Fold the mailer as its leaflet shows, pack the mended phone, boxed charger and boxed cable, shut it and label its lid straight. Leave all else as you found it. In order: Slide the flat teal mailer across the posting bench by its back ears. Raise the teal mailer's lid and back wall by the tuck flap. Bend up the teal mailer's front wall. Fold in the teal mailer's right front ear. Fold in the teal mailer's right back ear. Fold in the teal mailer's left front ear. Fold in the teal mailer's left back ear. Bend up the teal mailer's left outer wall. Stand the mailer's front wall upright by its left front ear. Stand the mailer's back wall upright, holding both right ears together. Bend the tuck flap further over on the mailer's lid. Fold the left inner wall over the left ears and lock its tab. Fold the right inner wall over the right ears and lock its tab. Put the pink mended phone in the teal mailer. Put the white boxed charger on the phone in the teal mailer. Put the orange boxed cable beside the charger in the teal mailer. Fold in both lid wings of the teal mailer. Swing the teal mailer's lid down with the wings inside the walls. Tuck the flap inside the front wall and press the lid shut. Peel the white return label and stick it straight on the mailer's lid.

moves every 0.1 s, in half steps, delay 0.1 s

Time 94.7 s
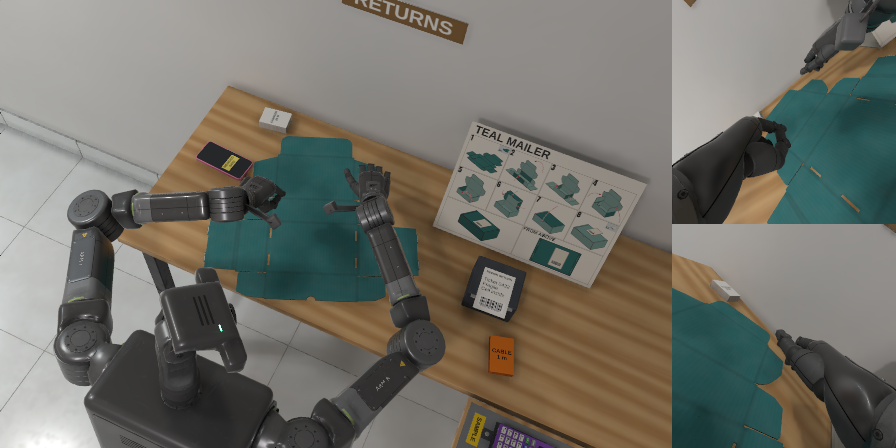C558 R540846486502595530505470595000t564596580i523581605m504584611r487579606l468568591e559817372 L477835467506599511456512411000t532422595i528394624m505460564r490462559l478462554e386810441

R512538507 L432552574510504494500
R505540503 L436556569510502494500
R503542499e496516500 L452570551506502497500
R501544498e496516500 L474588529
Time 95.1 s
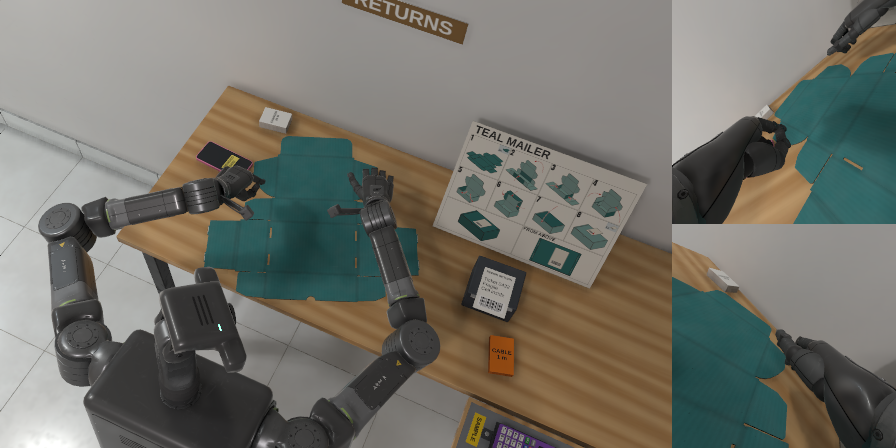C558 R542853488502595530506470595000t564596580i523581605m504584611r487579606l468568591e558820373 L463845482509598517454519413000t532422595i528394624m505460564r490462559l478462554e371816435

R502532497e496512500 L490574508
hold
R499498497 L501502498503500499500
hold
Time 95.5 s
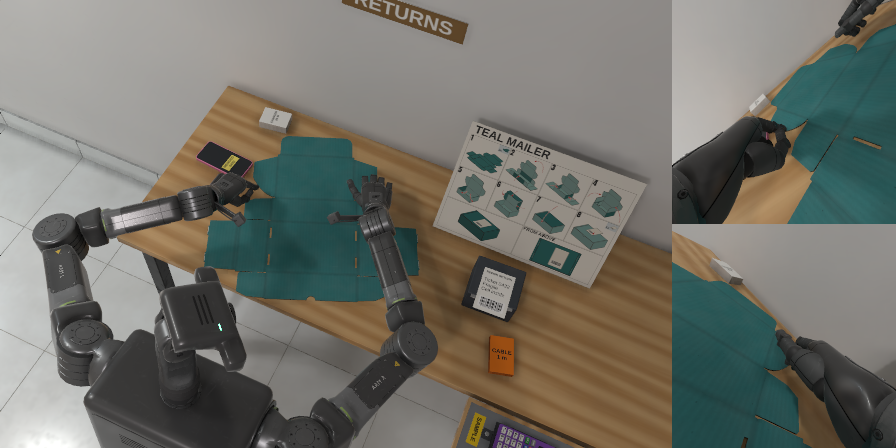C558 R542860488502595530506470595000t564596580i523581605m504584611r487579606l468568591e557822373 L460859486510598518454520414000t532422595i528394624m505460564r490462559l478462554e367822433

hold
R501518498 L500516496
R501536498502498501500 L500534496500498500500
R501538498 L500538496
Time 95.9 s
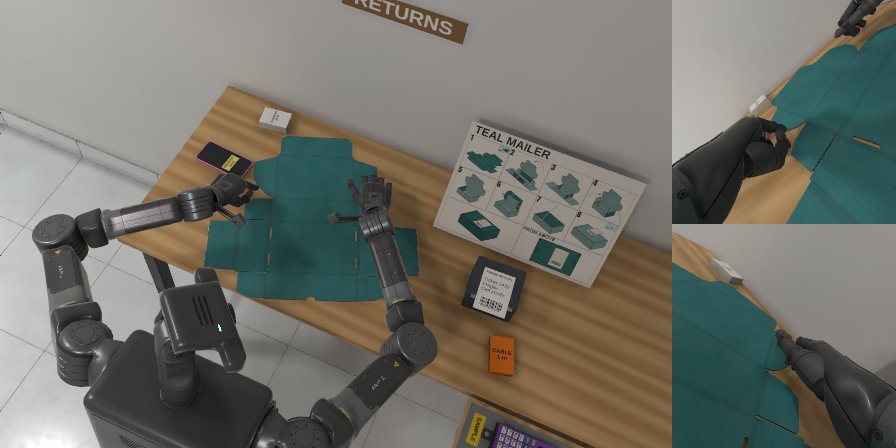C558 R542861488502595530506469595000t564596580i523581605m504584611r487579606l468568591e557823373 L460860486510598518453521414000t532422595i528394624m505460564r490462559l478462554e367822432

R501524498 L502524497
L502510497
R499502497
Li501497497
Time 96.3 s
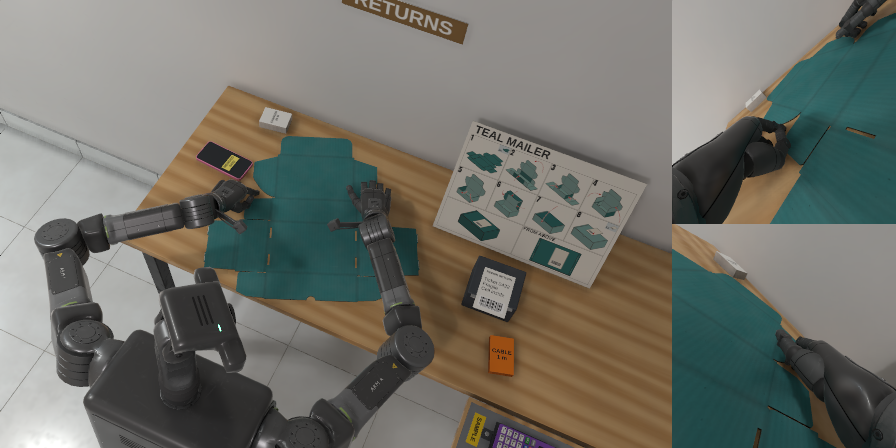C558 R542867488501595531505469595000t564596580i523581605m504585611r487579606l468568591e556826372 L460865486510598519454521414000t532422595i528393624m505460564r490462559l478462554e368825431

Li501496497
Rm501499500 Li501497497
R493500496 L506500494i500498497
R482500492 L517496491i500500498
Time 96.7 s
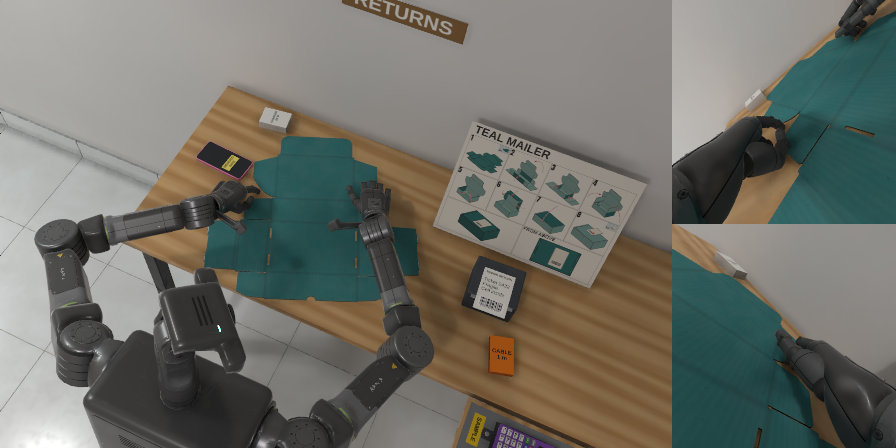C558 R542867488501595531505469595000t564596580i523581605m505584611r487579606l468568591e556826372 L460866486510598519454521414000t532422595i529389621m505460564r490462559l478462554e368825431

R473498482 L525494485
R475498471500502500500 L524492482500502500500i500501501
R481498454500504500500 L519494476500504500500
R486498432500508500500 L508494470500508500500i500501502
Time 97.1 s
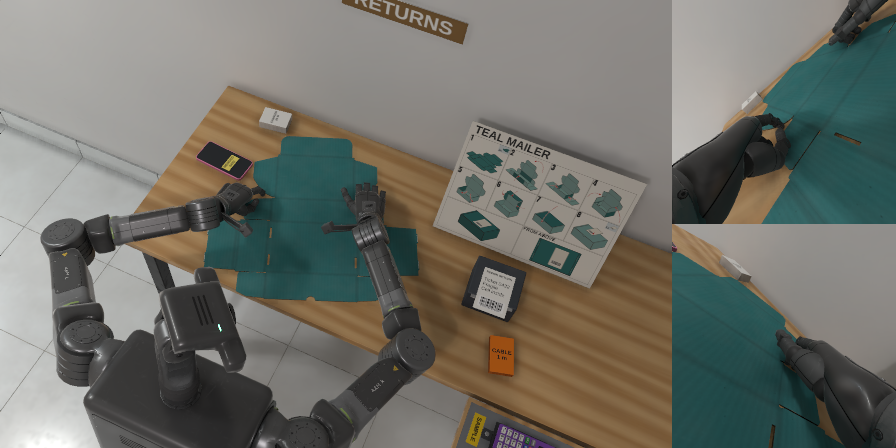C558 R538867485502595531505469595000t564596580i523581605m505584611r487579606l468568591e557828370 L464866483510598518454521414000t532422595i529389619m505460564r490462559l478462554e371826432

R493498417498510499500e539514444 L502498464500510500500i500502502
R494498411498512499500e539512442 L501498463500512500500i500501501
R493498413500512500500m499499500 L501498463500512500500
R492498414499510502500 L501498463500510500500e488494497
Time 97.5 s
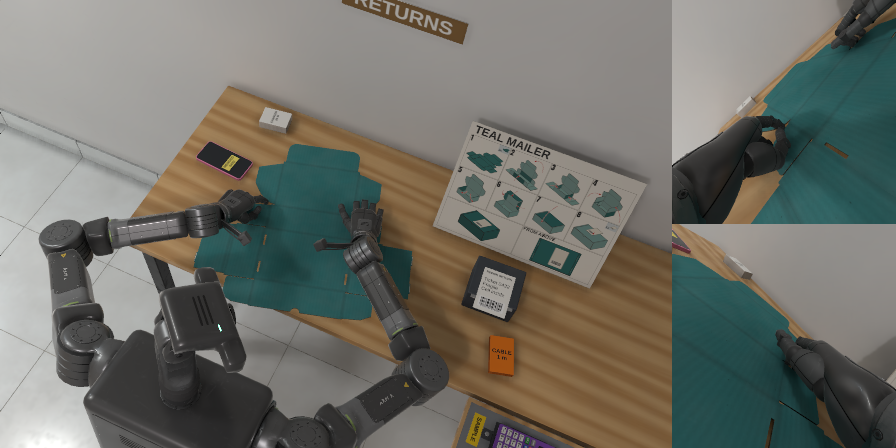C558 R536867470504595531512469594000t564596580i523581605m505584611r487579606l468568591e564831360 L465865477511598518449521417000t532422595i529390621m505460564r490462559l478462554e369826432

R492500414499510502500 L502498464500510500500
R492500414498510499500 L503498463500510500500
R490500418498510499500 L503498463500510500500
R491498428500508500500 L503498467500510500500
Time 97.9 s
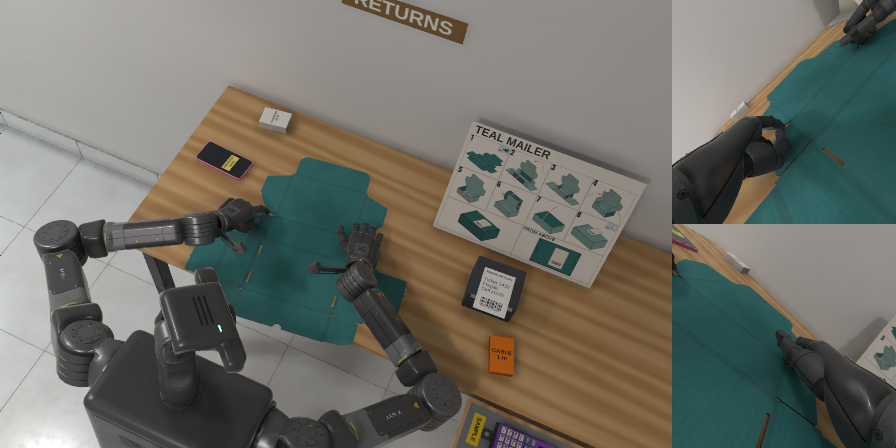C558 R535867453506595531519468593000t564596580i523581605m504584611r487578606l468568591e570834348 L466865470513598517443521421000t532422595i529390621m505460564r490462559l478462554e367826431

R492498442499506502500e513498466 L502498473500508500500
R494500455497506501500e510496476 L501500478500506500500
R495496469e507496488 L501492487
R498486487 L502482497
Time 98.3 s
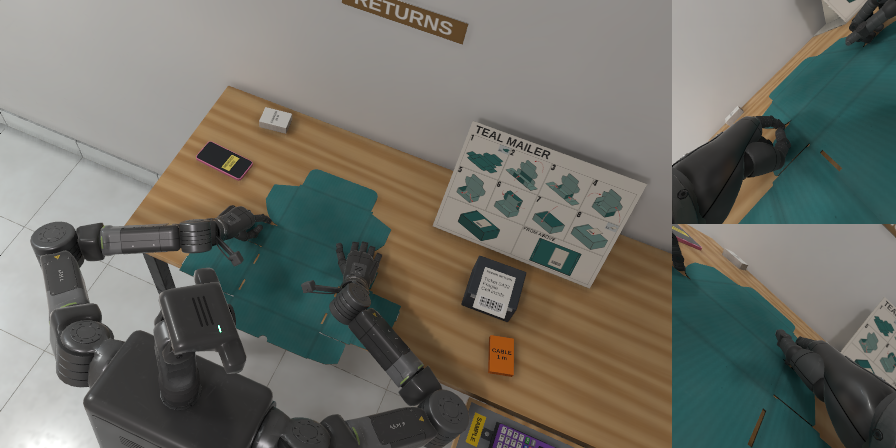C558 R534867441508595531524469592000t564596580i523581605m504584611r487578606l468568591e573835340 L466865464514598516438521424000t532422595i529390621m505460564r490462559l478462554e365826430

R502468501500500500500m501500500 L500462496500504500500
R505446507 L494444483500510500500
R503436515 L485446466499518502500
R502434529501498503500 L476468449499528502500
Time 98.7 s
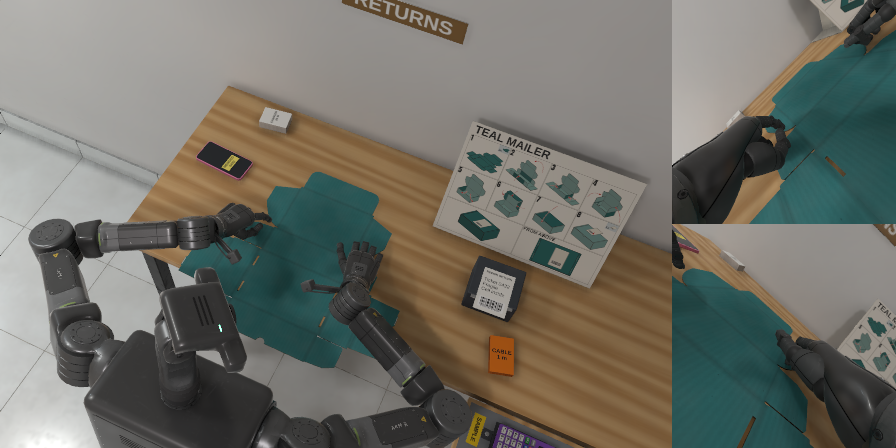C558 R534861440508595530524469592000t564596580i523581605m505584611r487578606l468568591e574832341 L466859463514598516436521426000t532422595i529390621m505460564r490462559l478462554e364823431

R504448549501496503500 L472488437498538503500
R505468570501496505500m499500500e486482548 L469498433498540503500e446472473
R504482584501494505500e479486555 L469498433498540503500
R503488590502494508500e474490557 L471498434499540502500
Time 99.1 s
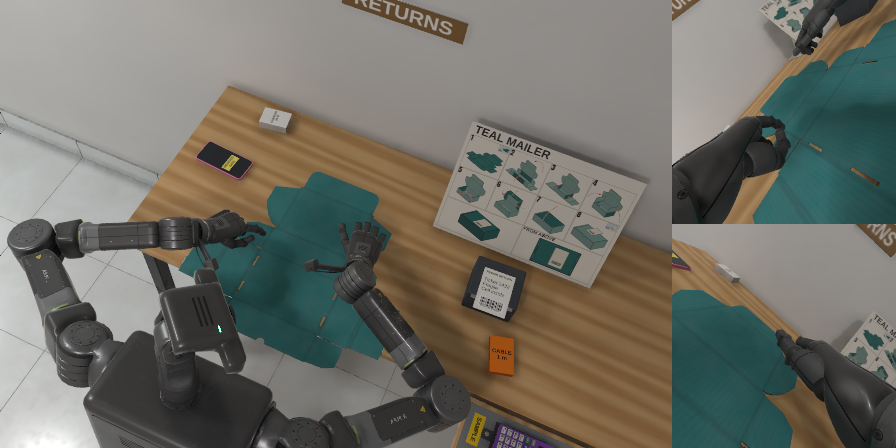C558 R534852449505595530523469592000t564596580i523581605m505584611r487578606l468568591e572828348 L461855451515598512420519443000t532422595i529390621m505460564r490462559l478462554e355818427

R504492588502494508500e469492556 L472498433499542502500
R506490589503494506500 L472496433499542502500
R506490589503494506500 L472496433498540503500
R505492591503494506500 L472498433498540503500
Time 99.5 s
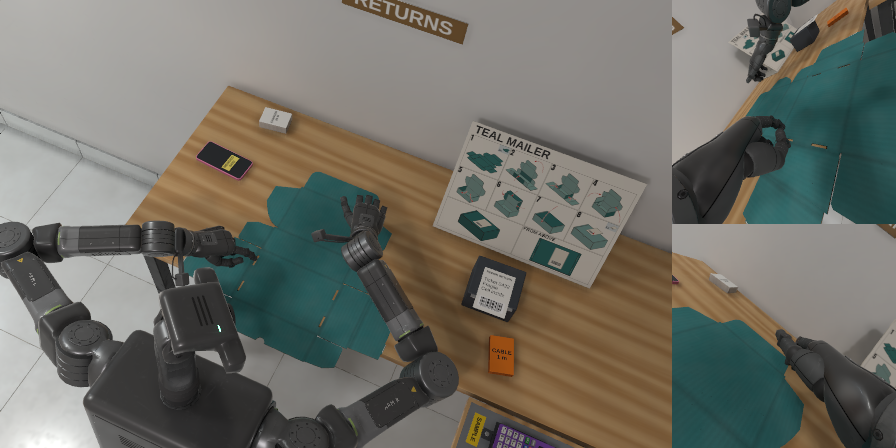C558 R535850468499595531521470593000t564596580i523581605m504584611r487578606l468568591e566826360 L456855438516598507407518468000t532422595i529390621m505460564r490462559l478462554e347813421

R505490591505494507500 L471498434498540503500
R505490591505494507500 L471498434498540503500
R505490591503494506500 L474510441498536503500
R505490591503494506500 L482536455499528502500
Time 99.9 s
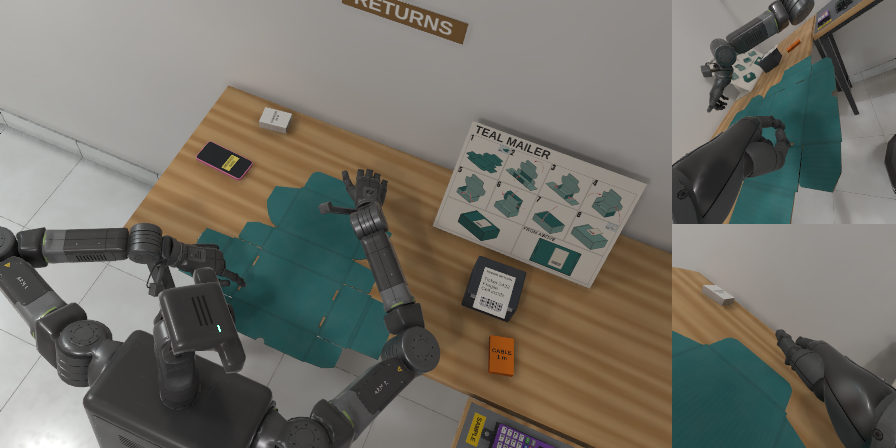C558 R536848486492594532518470594000t564596580i523581605m504584611r487578606l468568591e557823373 L450855425515599502401515494000t532422595i529390621m505460564r490462559l478462554e341810416

R505492570503496506500 L489542471499518502500
R503496534 L495526485
hold
L502498497
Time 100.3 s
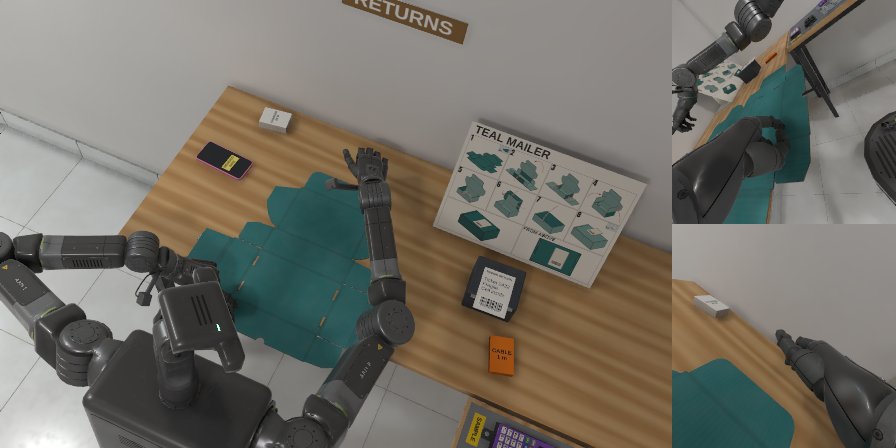C558 R536847501487594533516470594000t564596580i523581605m504584611r487578606l468568591e545817384 L447861418514599499401514508000t532422595i529390621m505460564r490462559l478462554e340811414

R502500497501500498500
R501500498
hold
hold
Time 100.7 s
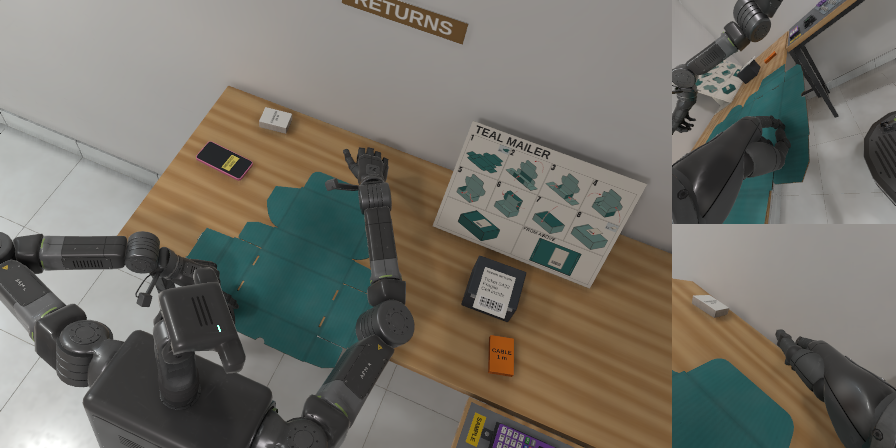C558 R536847500488594533516469594000t564596580i523581605m504584611r487578606l468568591e545818384 L447861418514599499401514508000t532422595i529390621m505460564r490462559l478462554e340811414

hold
R502496497 L502496497
hold
R502496497 L502496497
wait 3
R501510498 L499510502
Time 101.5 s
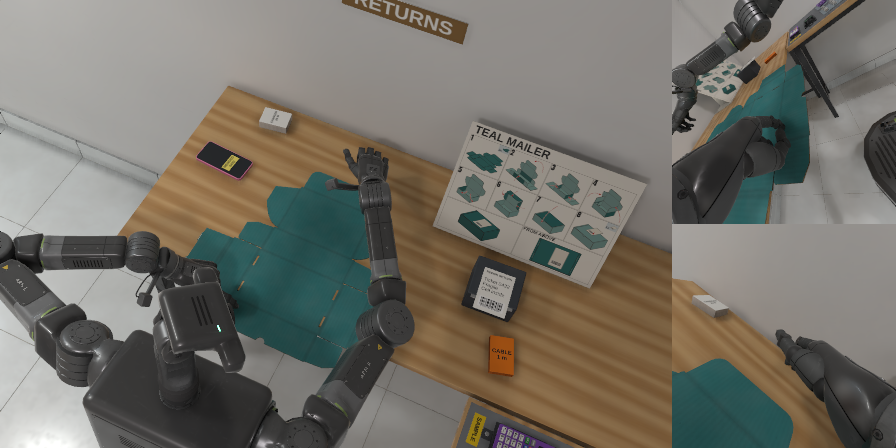C558 R536847500488594533516469594000t564596580i523581605m504584611r487578606l468568591e545818384 L447861418514599499401514508000t532422595i529390621m505460564r490462559l478462554e340811415

R501522498 L498522503
R501530498 L498526503
R498528499 L500520500
R498516499
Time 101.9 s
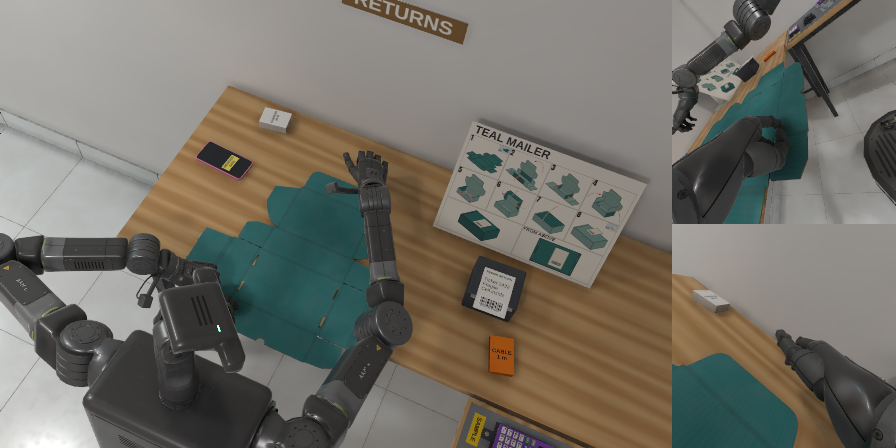C558 R536852501488594533516469594000t564596580i523581605m504584611r487578606l468568591e544819384 L447865419514599499401515508000t532422595i529389621m505460564r490462559l478462554e340812414

hold
R502498497 Li499501501
hold
hold
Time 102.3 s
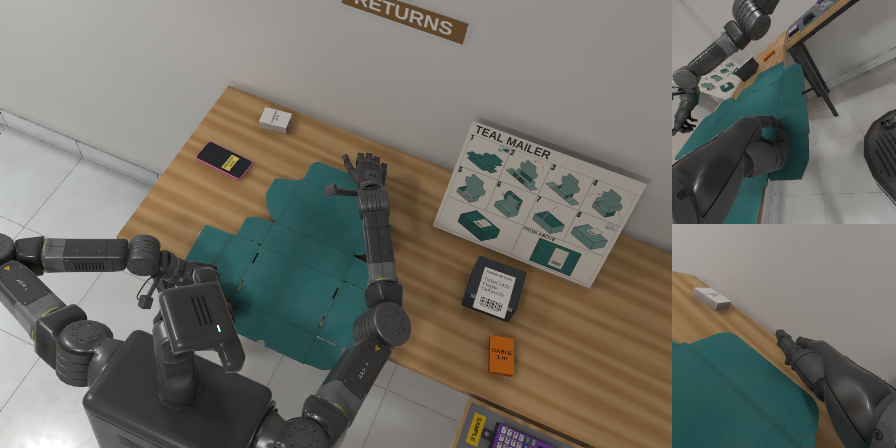C558 R536853501488594533516469594000t564596580i523581605m504584611r487578606l468568591e544820384 L447866419515599499401515508000t532422595i529389621m505460564r490462559l478462554e340813414

hold
R501522498
R499544497e493514500
R499554495
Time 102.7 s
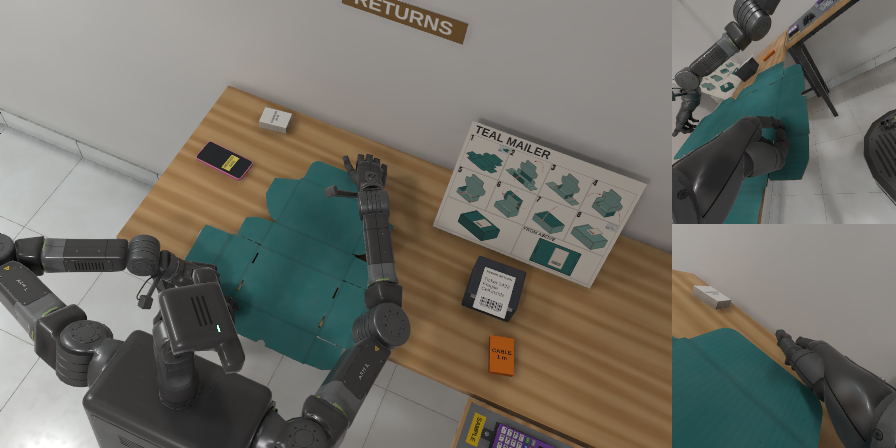C558 R536856501488594533516469594000t564596580i523581605m504584611r487578606l468568591e543821384 L447866419515599499401515508000t532422595i529390621m505460564r490462559l478462554e340813414

R499542490
R493526480
R489508471
R489492475
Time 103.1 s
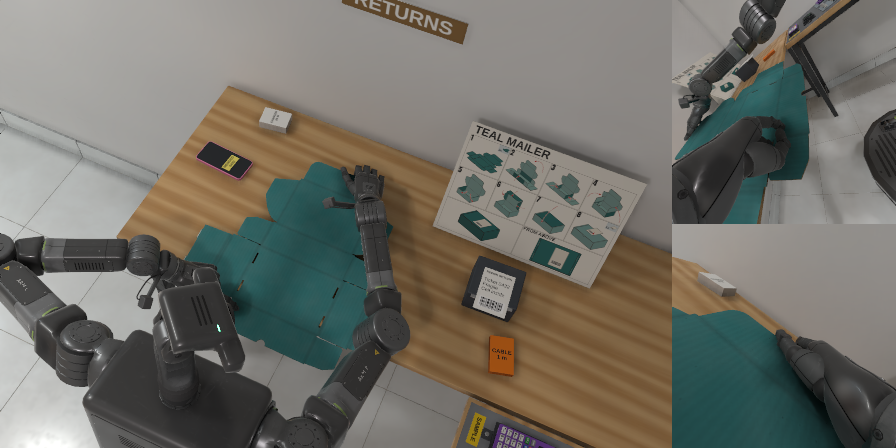C558 R535864498488594533516469594000t564596580i523581605m504584611r487578606l468568591e544825382 L447866419515599499401515508000t532422595i529389621m505460564r490462559l478462554e340813414

R494488483
R498488492 L501490498
L500478500i499501500
Ri500499499 L498460508
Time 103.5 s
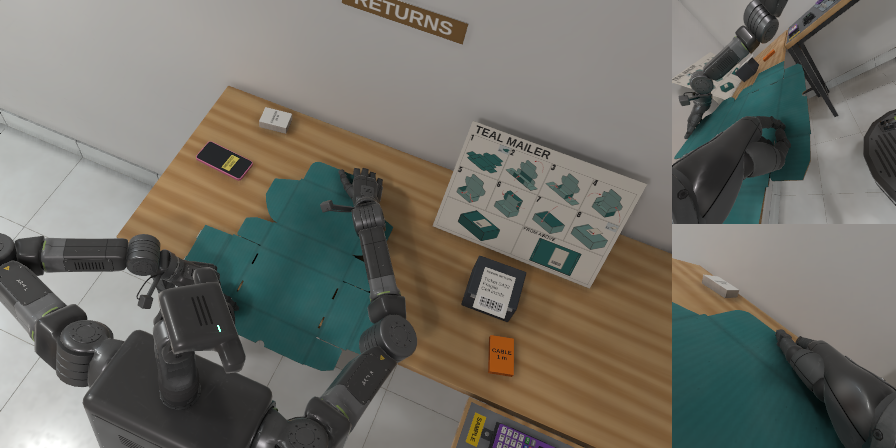C558 R534863496488594533516469594000t564596580i523581605m504584611r487578606l468568591e547827379 L447865419514599499401514508000t532422595i529390622m505460564r490462559l478462554e340813414

R499494497i500499499 L491450520502498501500
L480460551502492501500i501499500
L468480579500488500500
L461492598500486500500
